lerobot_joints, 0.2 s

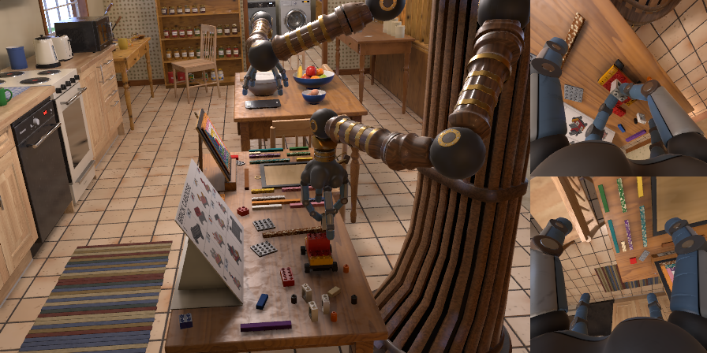R joints 29 66 79 95 -67 -102 -130, 259 -852 1074, 0 0 -100, 98 18 0, 195, tips 0 -110 179, 109 0 179, 0 109 179, -109 0 179. L joints 40 58 -109 117 53 -89 62, 478 41 898, 0 0 -100, -93 37 0, 10, tips 0 15 178, 116 0 177, 0 -14 179, -115 0 177. Torso joints 482. Base. Camera 1150 1199 1598, -36 -85 -39, -91 41 -4
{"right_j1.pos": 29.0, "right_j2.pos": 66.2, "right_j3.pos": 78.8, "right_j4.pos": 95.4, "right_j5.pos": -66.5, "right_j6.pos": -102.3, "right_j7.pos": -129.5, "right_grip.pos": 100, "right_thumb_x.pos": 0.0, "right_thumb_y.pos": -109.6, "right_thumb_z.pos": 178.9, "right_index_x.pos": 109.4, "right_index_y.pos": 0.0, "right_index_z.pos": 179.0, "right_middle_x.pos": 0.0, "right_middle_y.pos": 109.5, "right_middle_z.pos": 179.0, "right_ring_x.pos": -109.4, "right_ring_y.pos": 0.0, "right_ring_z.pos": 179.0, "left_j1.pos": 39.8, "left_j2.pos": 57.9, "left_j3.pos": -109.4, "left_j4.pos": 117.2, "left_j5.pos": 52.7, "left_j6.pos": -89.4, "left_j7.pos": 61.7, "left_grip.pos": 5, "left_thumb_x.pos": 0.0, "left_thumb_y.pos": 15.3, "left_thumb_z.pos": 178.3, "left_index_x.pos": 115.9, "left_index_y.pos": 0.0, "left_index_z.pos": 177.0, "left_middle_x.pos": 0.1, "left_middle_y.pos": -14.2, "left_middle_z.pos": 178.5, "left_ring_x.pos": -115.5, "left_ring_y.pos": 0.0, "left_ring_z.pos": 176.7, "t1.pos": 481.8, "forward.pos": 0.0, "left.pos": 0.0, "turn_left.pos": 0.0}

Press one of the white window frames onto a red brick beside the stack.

{"right_j1.pos": 29.0, "right_j2.pos": 66.2, "right_j3.pos": 78.8, "right_j4.pos": 95.4, "right_j5.pos": -66.5, "right_j6.pos": -102.3, "right_j7.pos": -129.5, "right_grip.pos": 100, "right_thumb_x.pos": 0.0, "right_thumb_y.pos": -109.6, "right_thumb_z.pos": 178.9, "right_index_x.pos": 109.4, "right_index_y.pos": 0.0, "right_index_z.pos": 179.0, "right_middle_x.pos": 0.0, "right_middle_y.pos": 109.4, "right_middle_z.pos": 179.0, "right_ring_x.pos": -109.4, "right_ring_y.pos": 0.0, "right_ring_z.pos": 179.0, "left_j1.pos": 40.0, "left_j2.pos": 57.4, "left_j3.pos": -110.1, "left_j4.pos": 116.5, "left_j5.pos": 51.9, "left_j6.pos": -88.7, "left_j7.pos": 61.3, "left_grip.pos": 0, "left_thumb_x.pos": 0.0, "left_thumb_y.pos": 2.8, "left_thumb_z.pos": 171.1, "left_index_x.pos": 116.2, "left_index_y.pos": 0.0, "left_index_z.pos": 176.7, "left_middle_x.pos": 0.1, "left_middle_y.pos": 4.2, "left_middle_z.pos": 167.5, "left_ring_x.pos": -116.2, "left_ring_y.pos": 0.0, "left_ring_z.pos": 176.2, "t1.pos": 481.8, "forward.pos": -0.1, "left.pos": -0.1, "turn_left.pos": 0.0}
